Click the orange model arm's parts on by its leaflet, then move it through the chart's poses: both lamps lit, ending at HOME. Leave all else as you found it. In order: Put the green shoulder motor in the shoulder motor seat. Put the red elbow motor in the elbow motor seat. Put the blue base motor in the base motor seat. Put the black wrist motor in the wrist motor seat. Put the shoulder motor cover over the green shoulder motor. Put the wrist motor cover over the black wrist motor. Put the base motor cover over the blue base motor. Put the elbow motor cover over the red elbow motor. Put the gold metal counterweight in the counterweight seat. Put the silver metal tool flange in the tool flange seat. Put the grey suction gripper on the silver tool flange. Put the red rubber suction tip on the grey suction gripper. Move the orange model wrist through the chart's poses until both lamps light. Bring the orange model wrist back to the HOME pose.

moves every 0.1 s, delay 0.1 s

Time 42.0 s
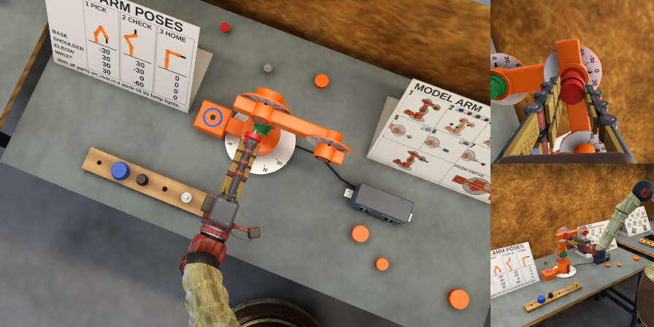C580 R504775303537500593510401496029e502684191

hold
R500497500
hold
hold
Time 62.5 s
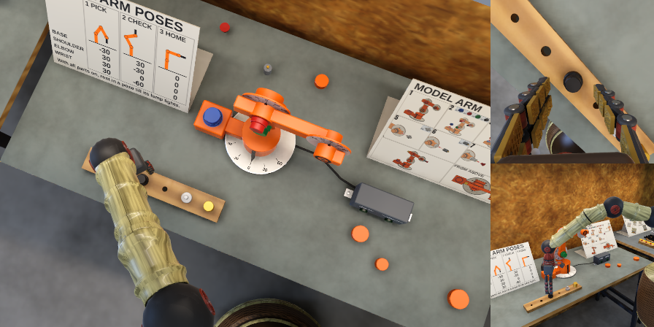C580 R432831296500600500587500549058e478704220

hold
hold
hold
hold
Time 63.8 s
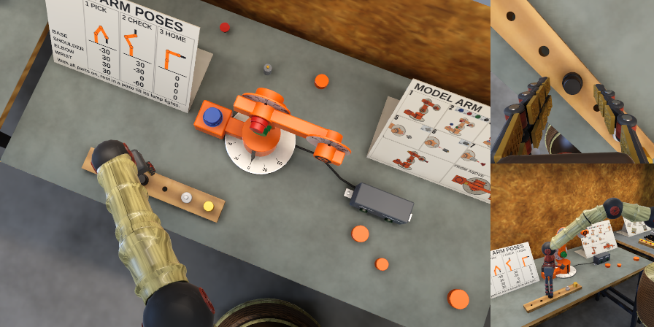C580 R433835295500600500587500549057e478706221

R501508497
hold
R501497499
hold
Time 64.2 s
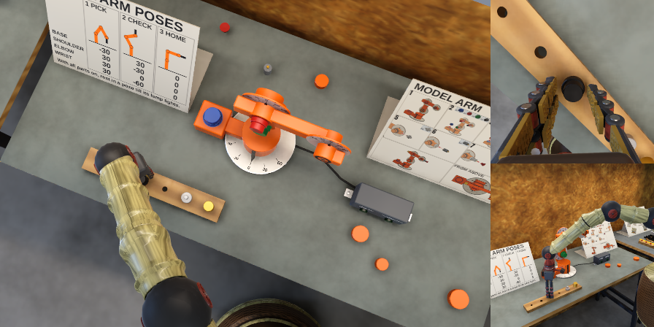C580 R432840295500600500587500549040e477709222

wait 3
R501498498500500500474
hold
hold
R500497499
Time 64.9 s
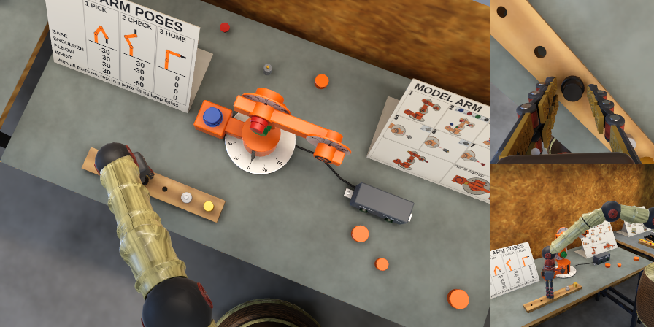C580 R433840295500600500587500549040e477709222

hold
hold
hold
hold
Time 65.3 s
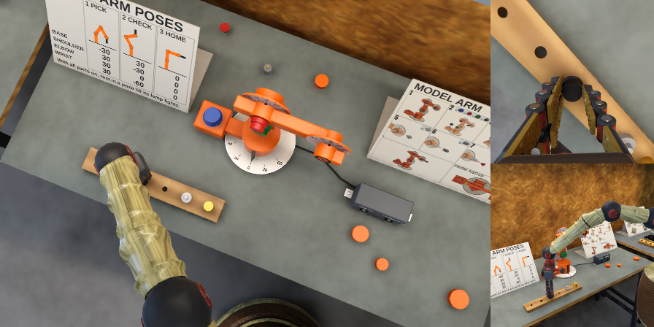C580 R432840295500600500587500549025e477709222

hold
hold
R501497499
R501489499
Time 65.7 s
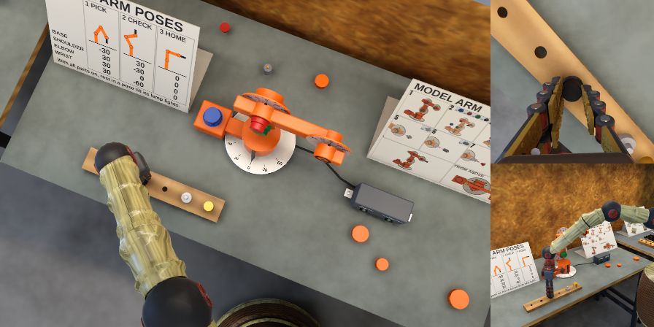C580 R432840295500600500587500549024e477709222

R502479498501500500500
R506468498502500499500
R513463497504500498500
R523461497509500496500
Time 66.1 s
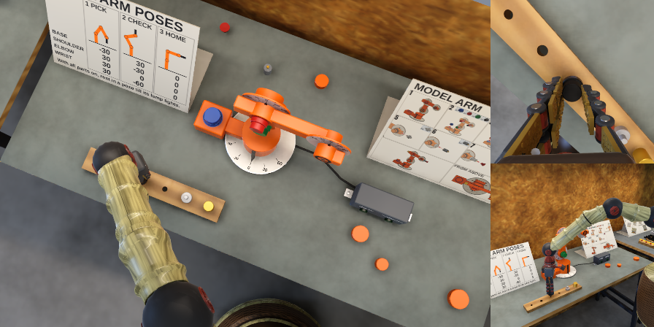C580 R433833295501600501587499549024e478704219

R532464495513500493500
R537468494515499490500
R538471494516499489500
R539474495516499489500
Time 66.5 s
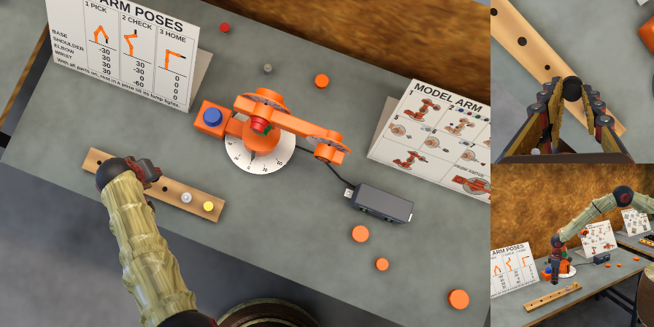C580 R445819294508598517586484548024e484688209

R540475494516498489500
R542476493517498488500
R542476492517498488500
R542476492516498488500
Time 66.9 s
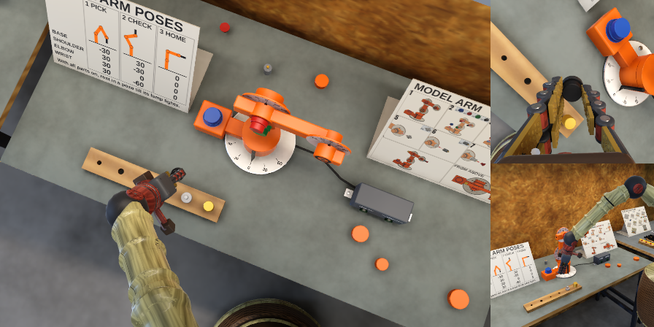C580 R462809292521589540581461544024e490678197

R542476492516498488500
R543477491516498488500
R543478490516497488500
R543478489516497488500
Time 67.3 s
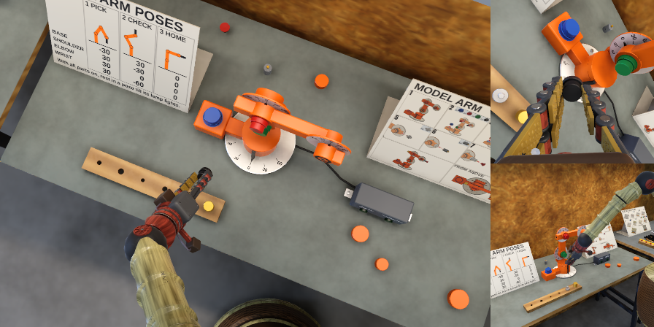C580 R479800289532573560572440535024e497673186

R543478488517497488500
R543478487517497488500
R544479487516496489500
R545479486516496489500
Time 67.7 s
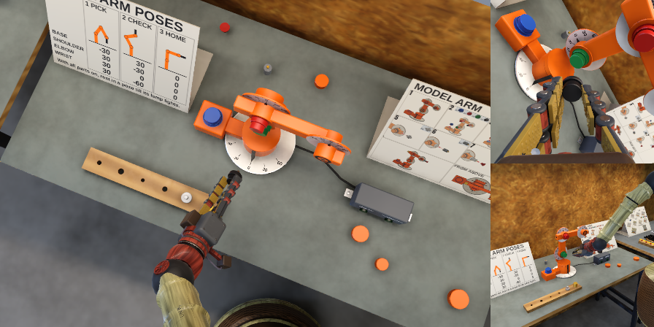C580 R497791284539552576559423523024e504673177

R545480485517496489500
R545480485517497489500e513509495
R545481486517497489500e513509501
R545482489516497490500
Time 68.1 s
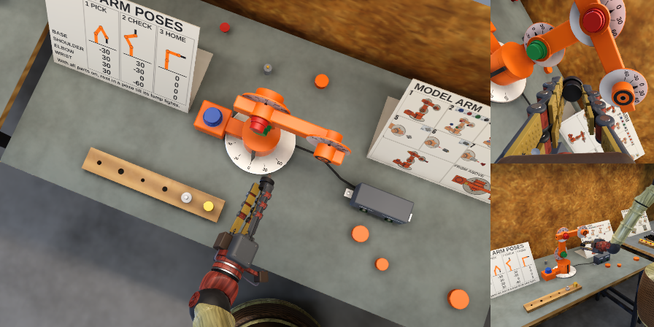C580 R515783279539527588546411507024e512675170

R544484493515497491500
R540485500512498493500
R534489506508499496500
R524493511504500498500
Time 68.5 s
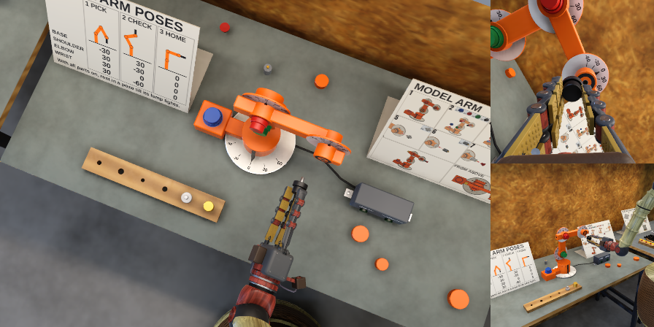C580 R532777277536504593535407491024e519679171

R515496512502501499500
R507498507
hold
hold
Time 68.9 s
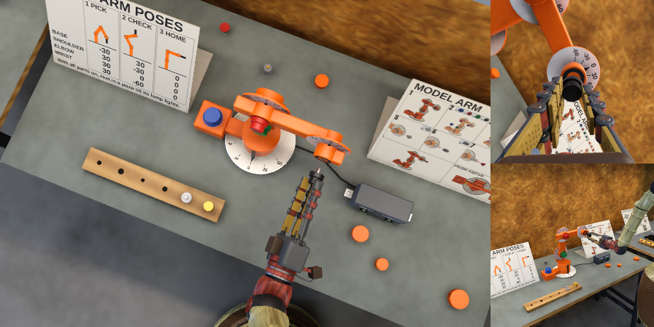C580 R539776282537500593533406487024e522681175

hold
hold
R501498499
R502497502
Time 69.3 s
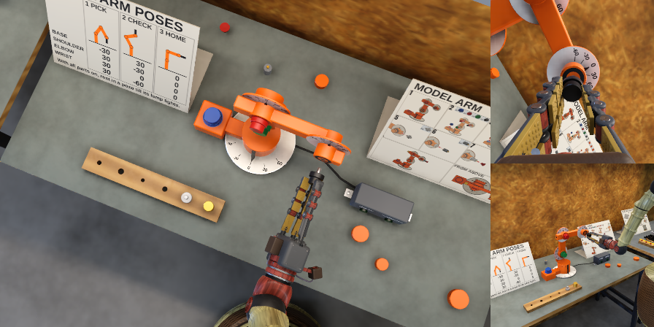C580 R539776281537500593533406487024e522681174

R504496508501499500500
R505496511
R504498509
R503498506
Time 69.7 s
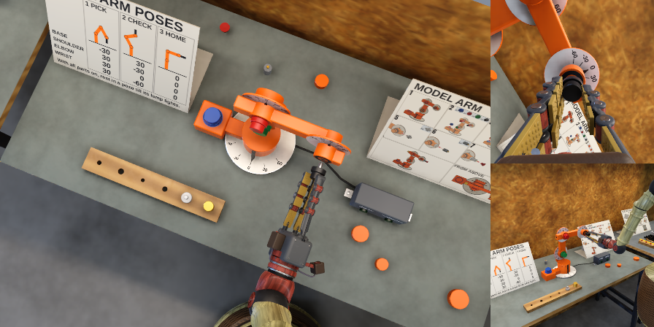C580 R540775285536499593533407487024e522681176

R503498504
R503497504
R503498505
R503498505
